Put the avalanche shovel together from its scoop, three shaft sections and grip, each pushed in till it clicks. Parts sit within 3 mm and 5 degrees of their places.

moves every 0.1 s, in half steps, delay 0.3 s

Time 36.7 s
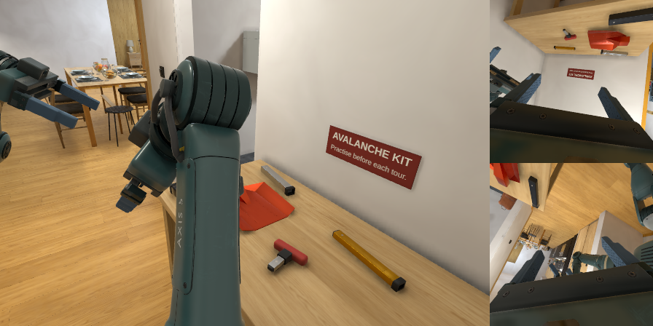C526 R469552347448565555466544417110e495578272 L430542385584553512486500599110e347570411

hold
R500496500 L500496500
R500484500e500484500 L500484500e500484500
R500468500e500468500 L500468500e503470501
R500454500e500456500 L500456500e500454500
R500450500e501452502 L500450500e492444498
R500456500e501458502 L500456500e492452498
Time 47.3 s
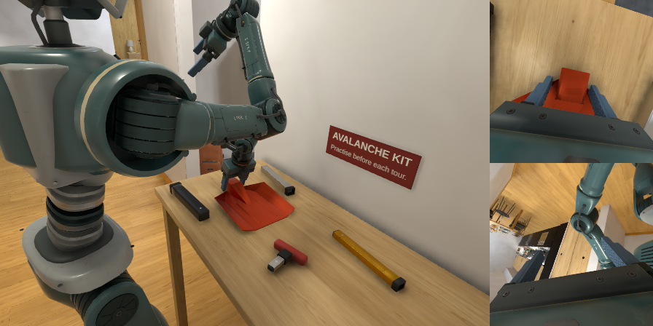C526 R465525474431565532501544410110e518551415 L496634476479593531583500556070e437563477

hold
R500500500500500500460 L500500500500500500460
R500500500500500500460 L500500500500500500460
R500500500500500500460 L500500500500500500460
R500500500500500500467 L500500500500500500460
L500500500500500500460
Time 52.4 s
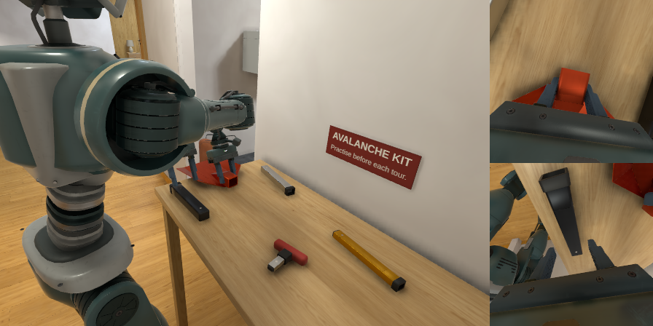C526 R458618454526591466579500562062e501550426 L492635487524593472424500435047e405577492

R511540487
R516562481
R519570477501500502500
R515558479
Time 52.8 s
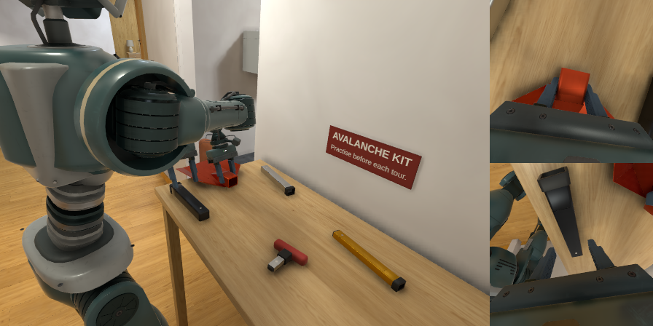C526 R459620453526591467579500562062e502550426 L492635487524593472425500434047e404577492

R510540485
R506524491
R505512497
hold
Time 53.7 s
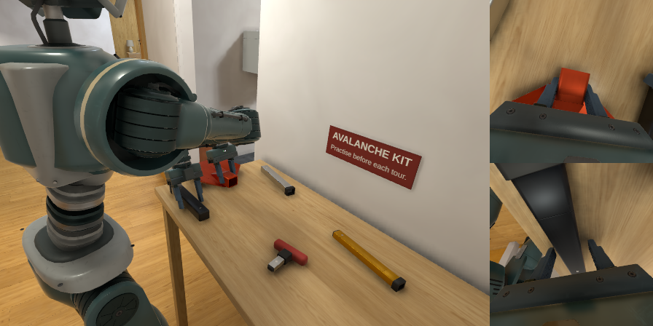C526 R463635448525591468579500562062e505558422 L492635487524593472425500434047e404577492

R500500500500500500460
R500500500500500500460
hold
R500492500
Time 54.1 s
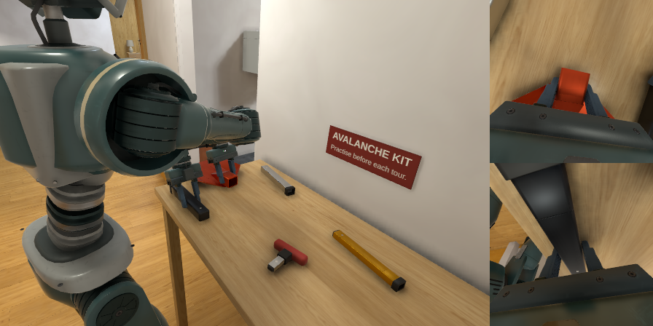C526 R463635448525591468579500562038e505558422 L492635487524593472425500434047e404577492

R500480500
R508460498500512500500
R520438495500532500500
R534438487500554500500
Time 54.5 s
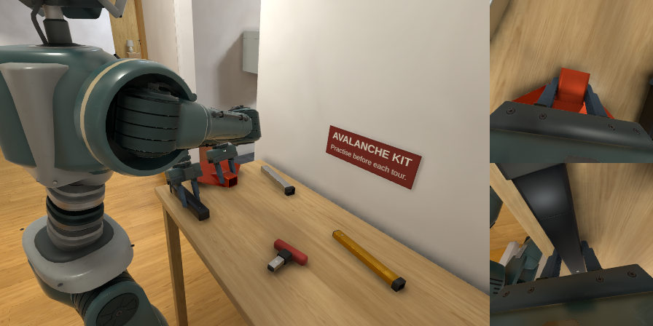C526 R463634448525591468579500562037e505558422 L492635487524593472425500434047e404577492

R546458475499570498500
R554482465497576499500
R554494462500578500500
R553498461500578500500
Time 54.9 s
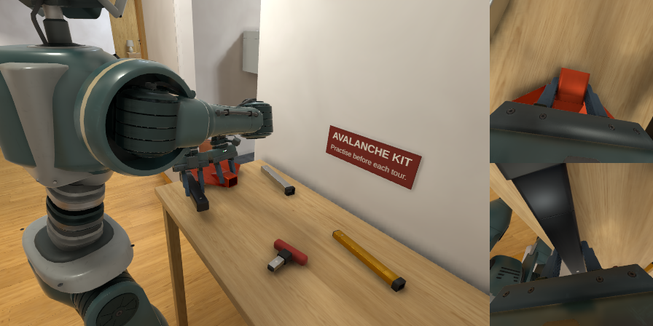C526 R468623446515592463593500537037e512553419 L492635487524593472425500434047e404577492

R553500461500580500500
R553502468498580501500
R552502478498578501500
R553502487499580498500
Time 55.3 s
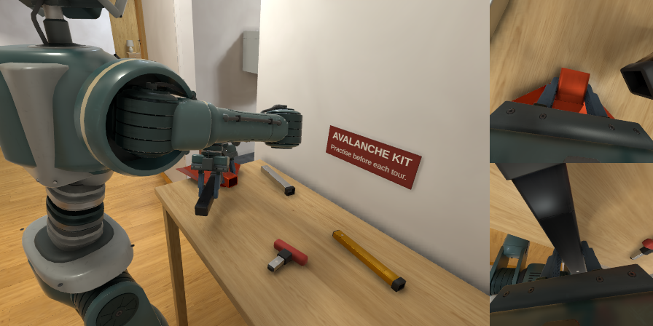C526 R480622438492592460598500481037e527553405 L492635487524593472425500434047e404577492

R552502497499580498500
R551502507500578500500
R550502517500578500500
R548502525500578500500
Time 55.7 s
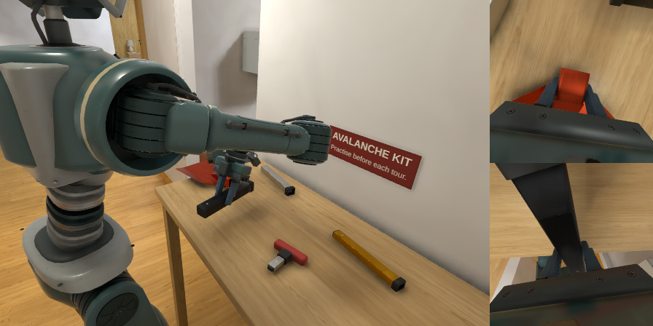C526 R491622434471591471571500429037e538554386 L492635487524593472425500434047e404577492

R548502534500580500500
R548502541500578500500
R550502547502580499500e505494478
R548508548502580499500
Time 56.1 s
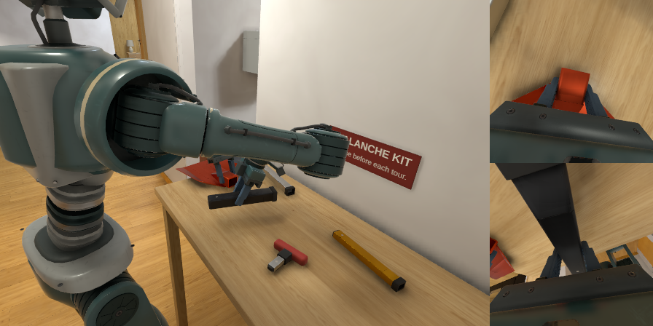C526 R501623438460591491521500402037e542554373 L492635487524593472425500434047e404577492

R546512549500578500500
R541524548500574500500
R527542549500566500500
R510546543500550500500
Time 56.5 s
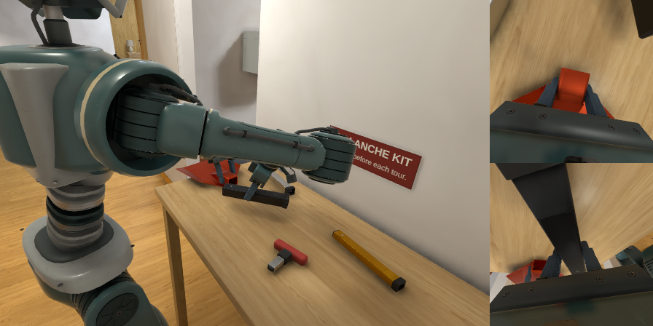C526 R512624448461591516463500407037e543554368 L492635487524593472425500434047e404577492

R493534539499530498500
R487518529501514497500
R487506517502506499500
R492502507
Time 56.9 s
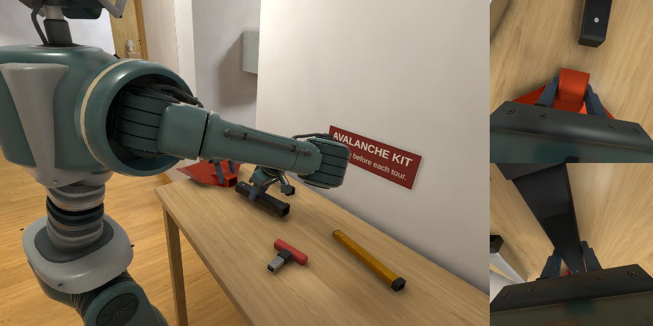C526 R516632458471591530428500431037e542557370 L492635487524593472425500434047e404577492

hold
hold
hold
hold
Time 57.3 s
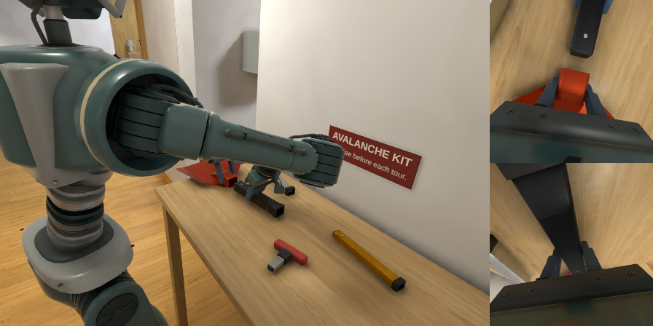C526 R514633461473591532425500434037e541559373 L492635487524593472425500434047e404577492

R490498515500498500500
R481498530
R479496531500498500500
R482498525
R479498524
R472498531
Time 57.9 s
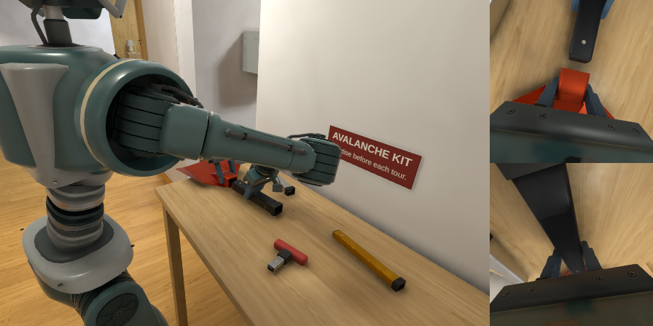C526 R513633463472591531425500433037e540559376 L492635487524593472425500434047e404577492

R464498541
R459498548
R453498554504500502500
R450498556e470504555
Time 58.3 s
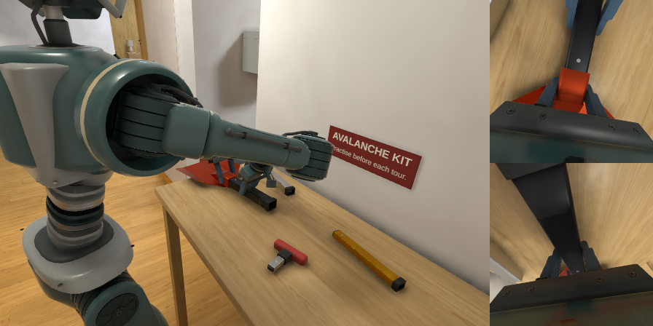C526 R507633470472591531426500433037e538560382 L492635487524593472425500434047e404577492

R449496554505500504500e471500553
R450496549e474504542
R475494520
R502492487508500505500
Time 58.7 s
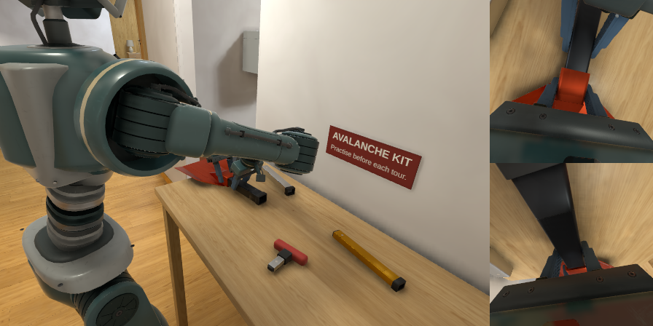C526 R500633479473591531426500433037e533561392 L490635489524593473425500433047e403577493

R519492470505500504500 L525500464
R525494464
R518496475
R512498486
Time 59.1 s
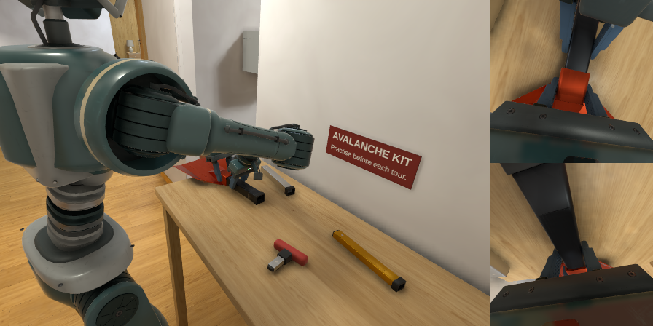C526 R500634479474592530425500433037e533560393 L490635490523594475425500433047e403577493

hold
hold
R503500498501498502519
R498498501
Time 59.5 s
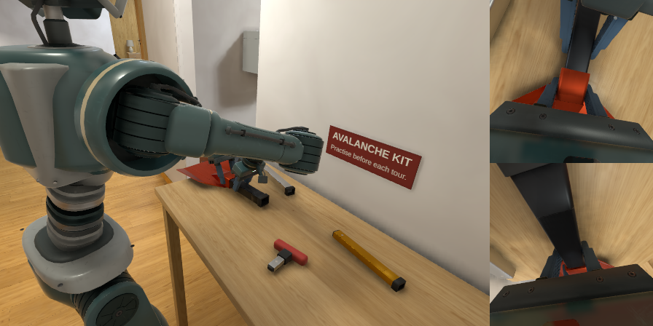C526 R502633475473591531425500433037e535560388 L493634485524593473425500434047e405577492

R497488502
R498476501
R510450501503502501500
R525430503503506501500
R560436506507514503500
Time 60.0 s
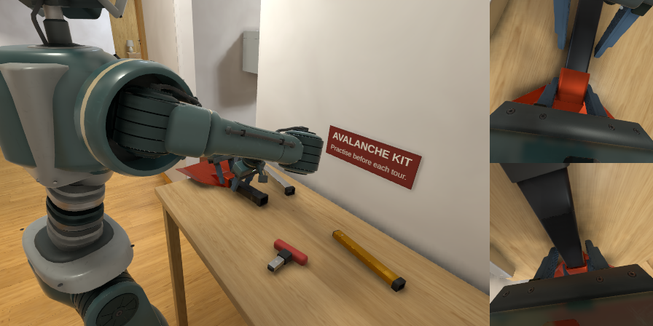C526 R502632476472591531426500433056e535560388 L492635486524593473425500434047e404577492

R592456510511520507500
R616476510515524510500
R621484511515524510500
R622490513515524510500
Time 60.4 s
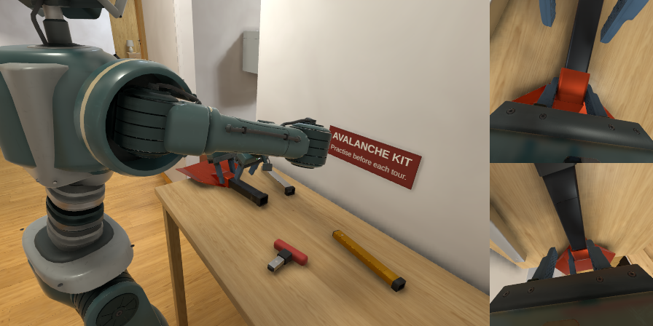C526 R508620476473590535423501437056e539555385 L492635486524593473425500434047e404577492

R611496517515522510500
R574512523511516507500
R534522526508508505500
R508524521
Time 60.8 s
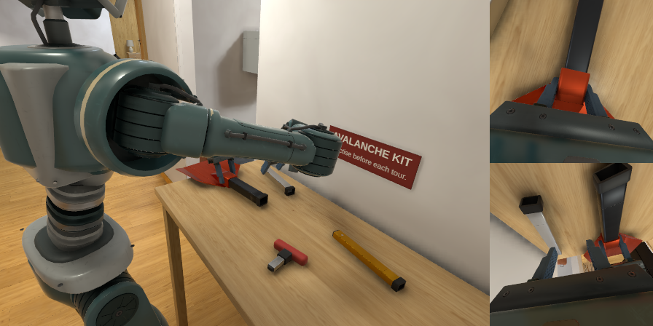C526 R533615479474583549413501451056e541556378 L492635487524593473425500434047e404577492

R500514512500502500500
R498508504
R498502501
hold
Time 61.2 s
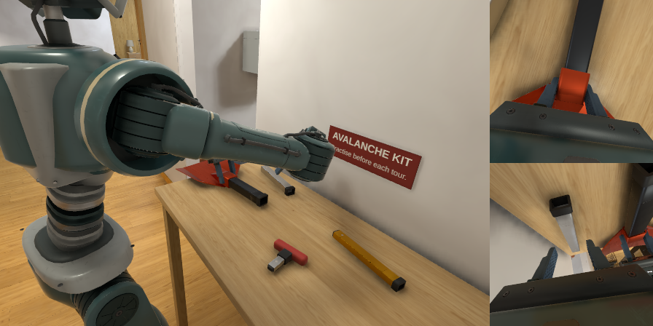C526 R543619484474579556409500458056e538560382 L492635487524593473425500434047e404577492

hold
hold
R493512516
R486528534
R478548548
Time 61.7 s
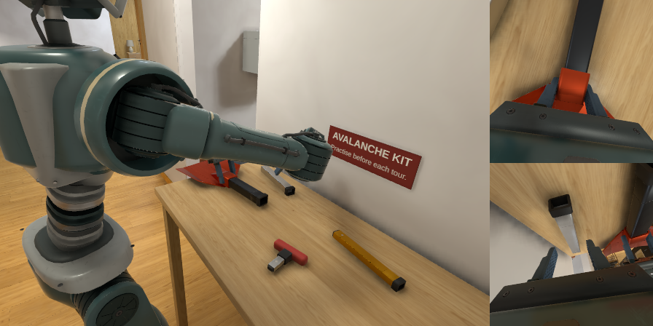C526 R543620484474579556409500458056e538560382 L492635487524593473425500434047e404577492

R479558550502500499500
R483552541
R488536526
R493520516
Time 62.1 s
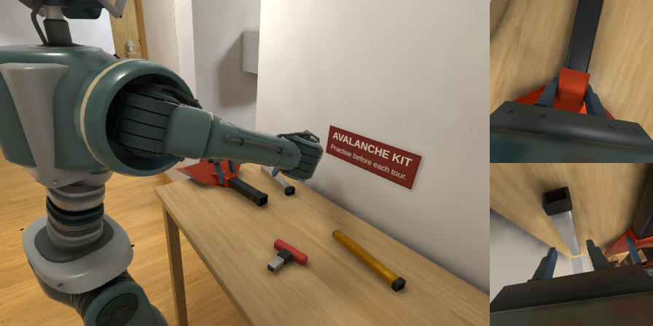C526 R540625490474579555409499458056e533563390 L492635486524593473425500434047e404577492

R498512508
R499504503
hold
hold
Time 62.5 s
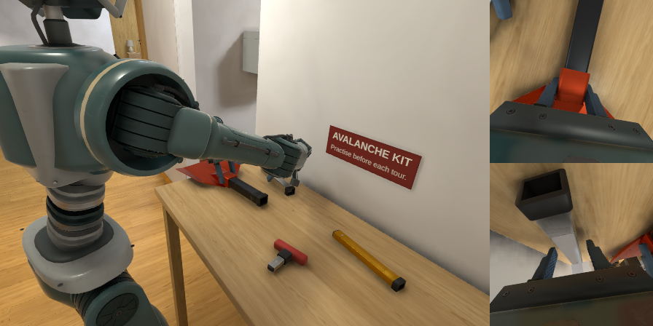C526 R537634497474579556409500458056e526567399 L492635487524593473425500434047e404577492

hold
R500500500500500500460
R500500500500500500460
R500500500500500500460
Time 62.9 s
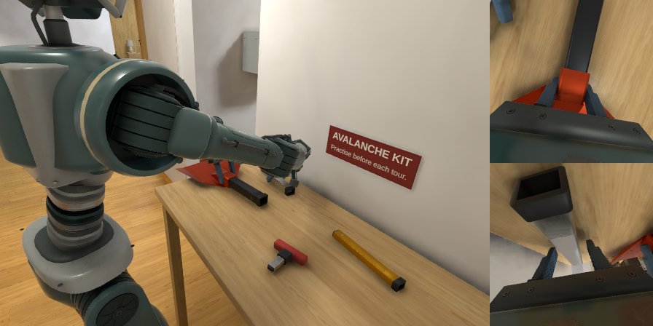C526 R537634497474579556409500458056e525568399 L492635487524593473425500434047e404577492

R500500500500500500460
R500500500500500500467
hold
R500498500
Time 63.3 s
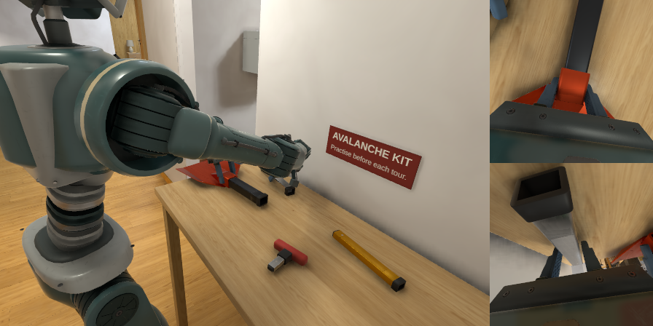C526 R537634497474579556409500458033e525568399 L492635487524593473425500434047e404577492

R500486500
R501470497
R502444485500498500500
R504426465500496500500
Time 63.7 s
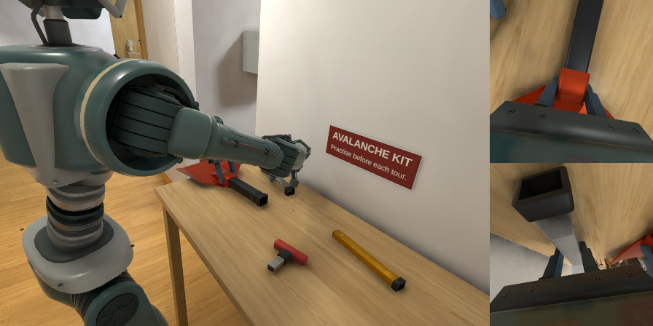C526 R537634497474579556409500458031e525568399 L492635487524593473425500434047e404577492

R510436431500492500500
R513464401500488500500
R518486382499486503500
R516496376499486503500e532488390
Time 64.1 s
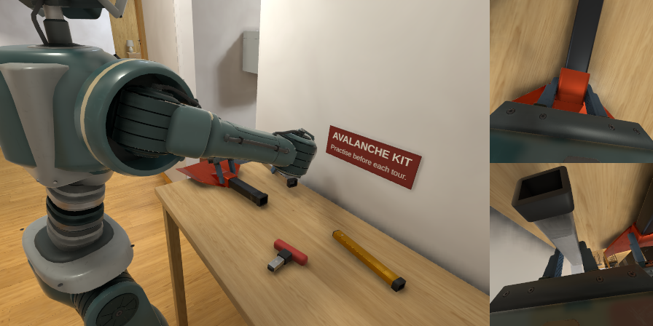C526 R538622492474579556410501457031e532563392 L492635487524593473425500434047e404577492

R517502373500486500500e523486391
R519504372500484500500
R520504374499484503500
R520506374498484501500
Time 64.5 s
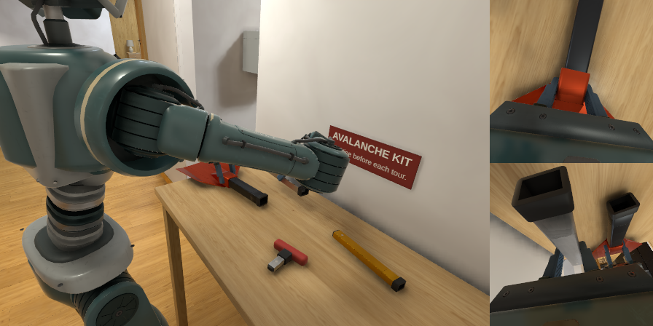C526 R542619468469579553414500449031e542559370 L492635487524593473425500434047e404577492

R517514378500484500500
R513524390500486500500
R501542425498490501500
R487554463498492501500
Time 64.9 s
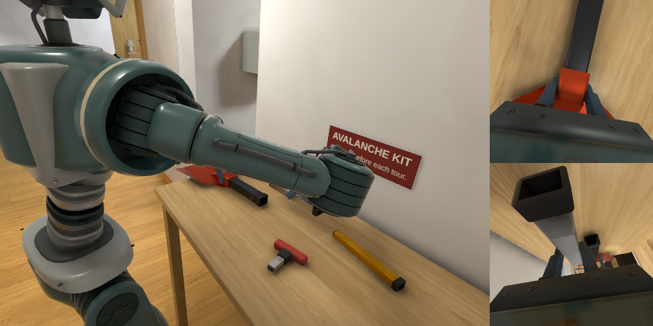C526 R546620441464579549420501440031e543556348 L492635487524593473425500434047e404577492

R477548497
R476532514500498500500
R483514515
R488506512
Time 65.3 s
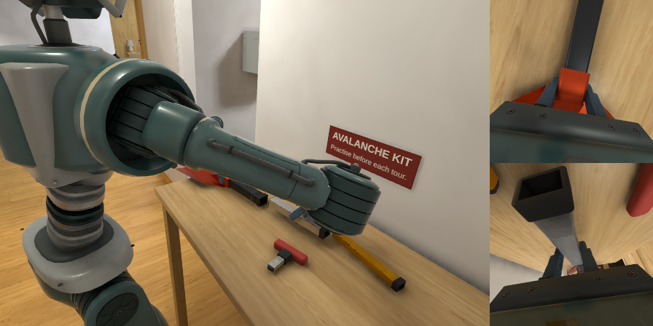C526 R546628428460579546425500434031e541557338 L492635486524593473425500434047e404577492

hold
hold
hold
hold
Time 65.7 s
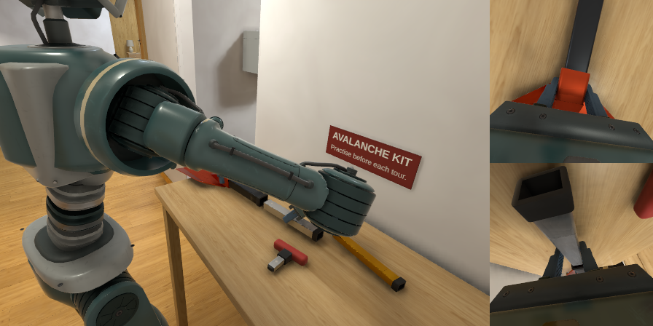C526 R542632431459579546425500434031e541559340 L492635486524593473425500434047e404577492

R499496503
R495496508
R491496512502500499500
R485498518
R478500525
R472500531
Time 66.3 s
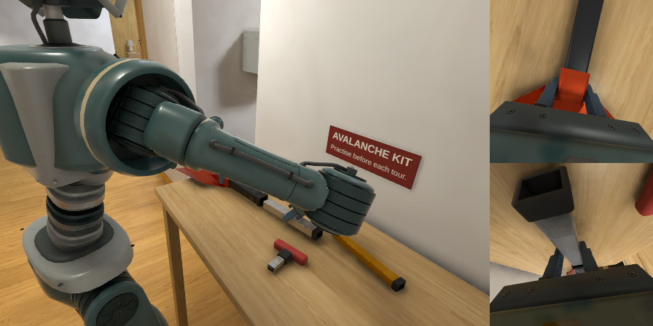C526 R542632431460579546425500434031e541559340 L492635486524593473425500434047e404577492

R468500536
R465500542e505502532
R457500549501500502500
R452498557502500503500
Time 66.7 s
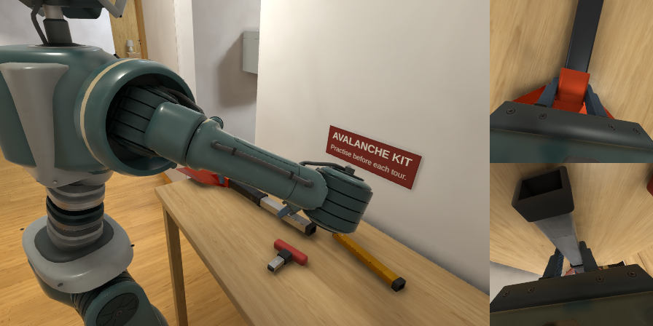C526 R537632436460579546425501434031e541560343 L492635487524593473425500434047e404577492

R450498556505500504500
R452494552
R474492523505500504500
R500492493505500504500
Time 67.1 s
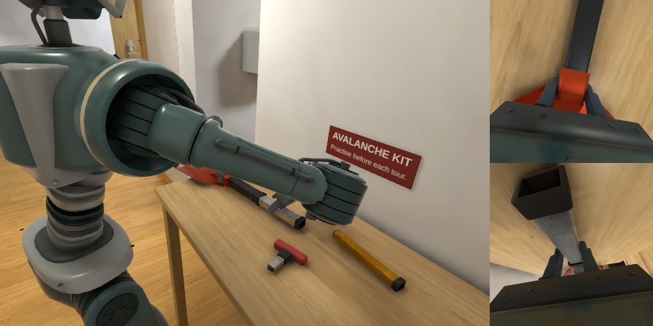C526 R531632444460579546425500434031e542561349 L490635489523593473425500434047e403577493

R517494474
R524496467505500504500
R519496477
hold
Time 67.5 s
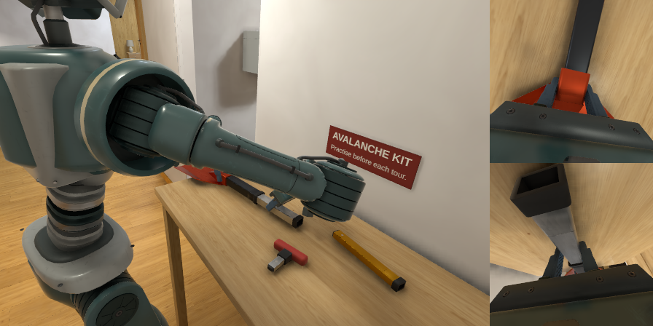C526 R531632445461581545425500434031e542561350 L490635489523594474425500434047e403577493

R508498493
hold
R506500494501500502519
R503500498
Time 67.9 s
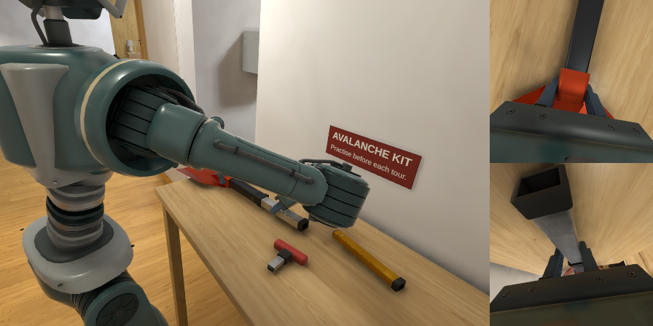C526 R533632441460579546425500434031e542560346 L492635486523593473425500434047e405577492

R499496503
R496488505500500500500
R498474501
R509450492492500495500
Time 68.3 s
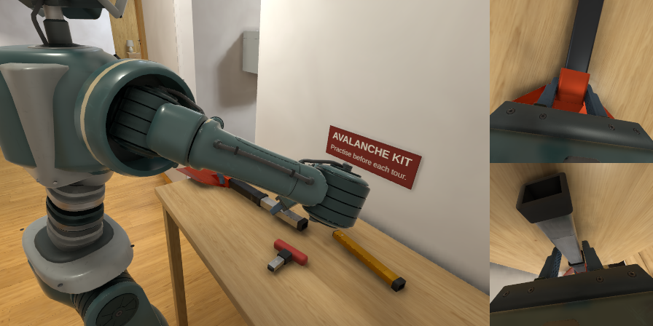C526 R534632440460579546425500434045e542560346 L492635486524593473425500434047e405577492

R523434484482502490500
R550444467464506480500
R577466449447510467500
R594482439437512458500
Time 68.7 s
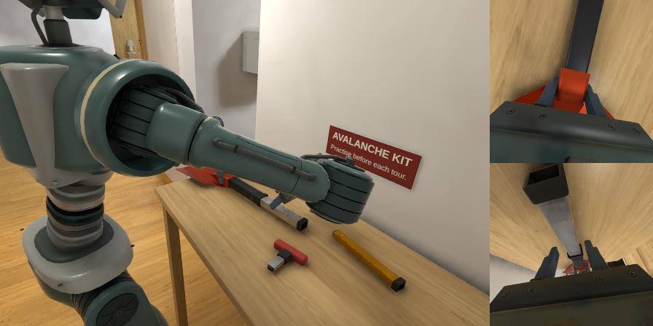C526 R534624440462582543425500434050e542558345 L492635486524593473425500434047e404577492

R596490435434514456500e510464552
R599490431433514454500
R597488432434512456500
R598492429434512456500
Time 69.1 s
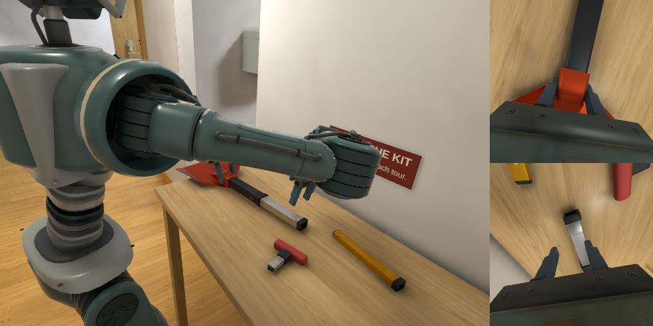C526 R551617429486599511419495441050e545549349 L492635486524593473425500434047e404577492

R591496431437512458500
R567508445455508469500
R542520458474502481500
R521522473490500492500
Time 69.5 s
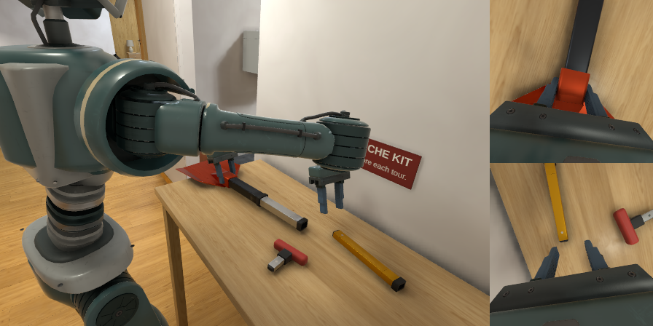C526 R571615415516592465413497451050e546545362 L492635486524593473425500434047e404577492

R511516487
R504508495
R499504498
hold
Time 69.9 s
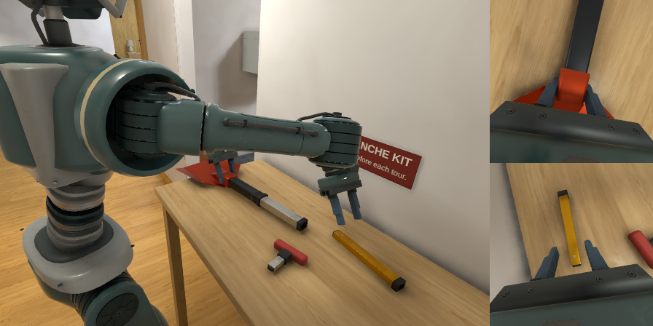C526 R579618408526583450411500454050e545546367 L492635486524593473425500434047e404577492

hold
R506518491
R512536481
R517554466497500499500
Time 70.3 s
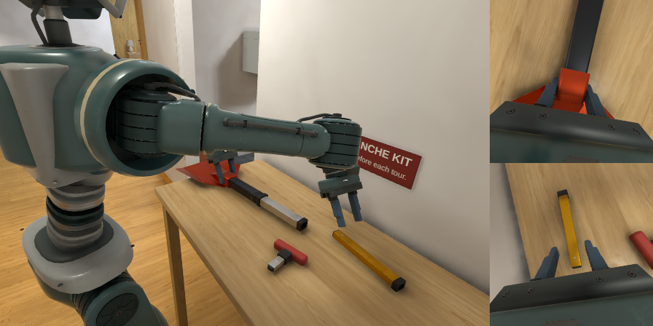C526 R579619407526583450411500454050e545547367 L492635487524593473425500434047e404577492

R519562463
R517554466
R512536477
R506520487
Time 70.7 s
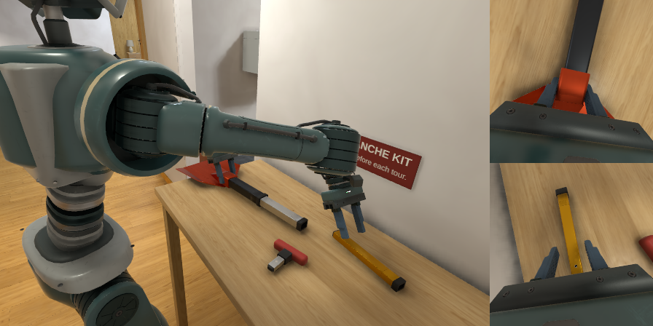C526 R581626404526582450411500454050e544550366 L492635487524593473425500434047e404577492

R503510493
hold
hold
R500500500
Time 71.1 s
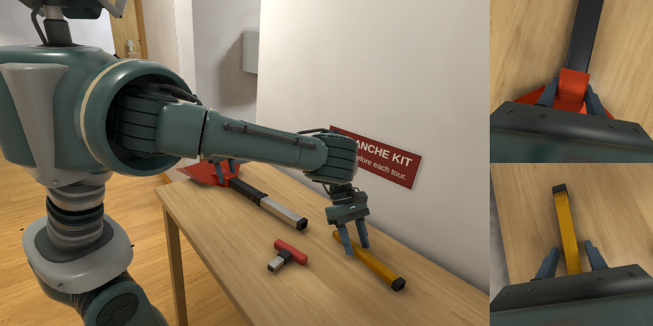C526 R584635398526582449411500454050e544553365 L492635487524593473425500434047e404577492

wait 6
R500500500500500500460
R500500500500500500460
R500500500500500500460
R500500500500500500460
hold
hold
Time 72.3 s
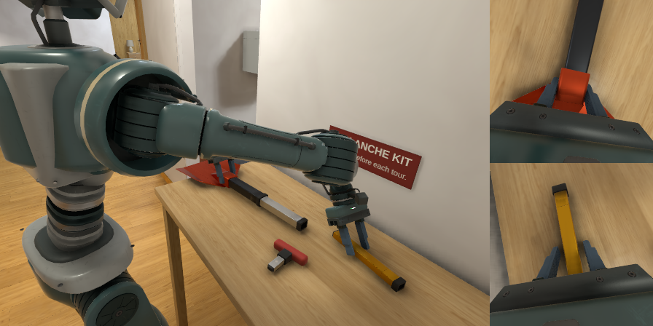C526 R585635398526582449411500454040e544554365 L492635487524593473425500434047e404577492

hold
hold
R500492500
R500478500
R499450498502498499500
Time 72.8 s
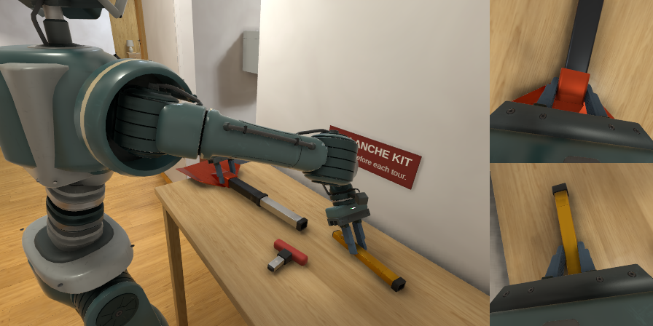C526 R585635398526582449411500454025e544554365 L492635487524593473425500434047e404577492

R494418494500496500500
R480420486500484500500
R459456475501468502500
R447508478499466503500
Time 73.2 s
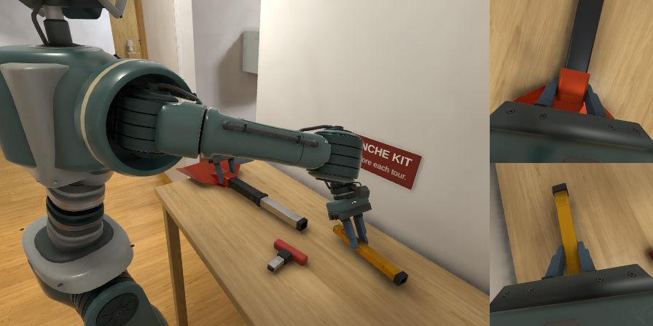C526 R584630398527582450412500453025e545551363 L492635487524593473425500434047e404577492

R450552502498478501500e498512497
R456566524500488500500e499524529
R464550533e498522536
R473524525e499514529
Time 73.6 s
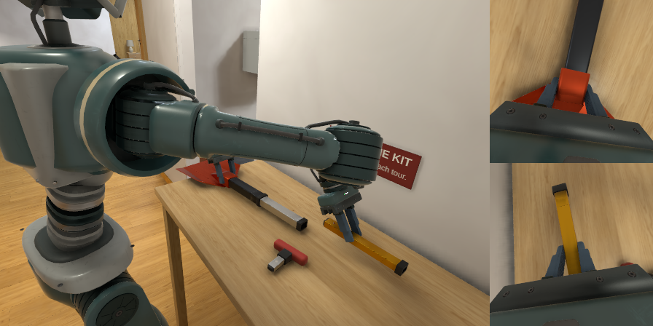C526 R576622394536583457423500437025e545545350 L492635486524593473425500434047e404577492

R484508517
R492502510
hold
hold
